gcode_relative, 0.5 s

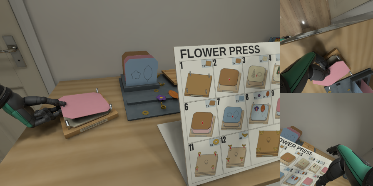R 449 -341 337, 43 0 -90, 90 0 43, 96, tips 15 -12 123, 21 106 124, 4 106 125, -13 107 122, -28 104 102. L 584 256 61, 60 -76 -25, 8 -26 96, 0, tips 15 -42 124, 23 -54 125, 6 -52 125, -10 -43 56, -22 -41 51. Base. Head -1 13. Camera 238 -1 319, 85 -1 -52, -1 -100 0

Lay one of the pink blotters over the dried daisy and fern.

T2 G91 G1 X0.2 Y0.0 Z-2.0
T2 M100 (thumb) -2.0 17.0 7.2
T2 M100 (index) 1.4 -7.5 3.6
T2 M100 (middle) 1.0 -8.7 4.9
